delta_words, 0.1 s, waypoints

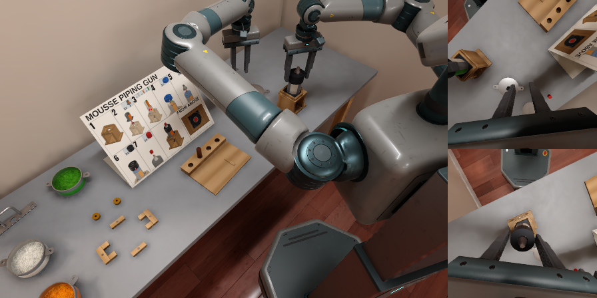R 262 718 907, 0 100 0, -98 0 -21, 70. L 43 710 944, 0 100 -1, -98 0 -20, 38. Base. Camera 888, -2 79 61, 100 3 0

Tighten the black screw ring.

R right 0 ccw 20 L left 1 tipaway 1 B500500500
